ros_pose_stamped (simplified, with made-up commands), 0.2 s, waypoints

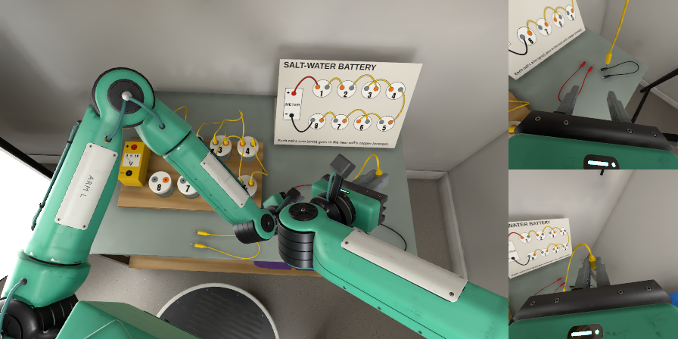R 519 -196 500, 80 -44 -40, -21 -84 51, 11. L 514 -112 189, 59 -47 -66, -62 -78 -1, 54. Base. Camera 236 -74 1062, 35 14 -93, 39 -92 1
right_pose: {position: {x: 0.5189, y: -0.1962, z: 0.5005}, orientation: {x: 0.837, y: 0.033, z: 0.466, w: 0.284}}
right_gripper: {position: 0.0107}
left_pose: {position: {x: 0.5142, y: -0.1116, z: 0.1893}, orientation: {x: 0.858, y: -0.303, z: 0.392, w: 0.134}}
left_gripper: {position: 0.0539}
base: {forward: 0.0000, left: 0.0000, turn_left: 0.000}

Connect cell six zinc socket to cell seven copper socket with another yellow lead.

right_pose: {position: {x: 0.5192, y: -0.1961, z: 0.5003}, orientation: {x: 0.837, y: 0.032, z: 0.466, w: 0.284}}
right_gripper: {position: 0.0000}
left_pose: {position: {x: 0.5096, y: -0.1195, z: 0.1885}, orientation: {x: 0.849, y: -0.333, z: 0.381, w: 0.151}}
base: {forward: 0.0002, left: 0.0000, turn_left: 0.000}
